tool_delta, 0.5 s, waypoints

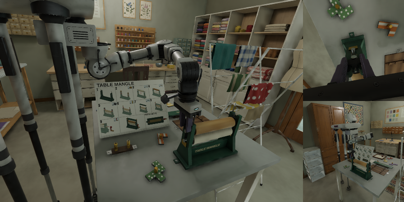R 155 314 496, 11 99 5, -38 0 92, 31. Base. Camera 500, 2 39 92, 100 -6 0

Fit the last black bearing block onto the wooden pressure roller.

R500500500500500500511 B500500500
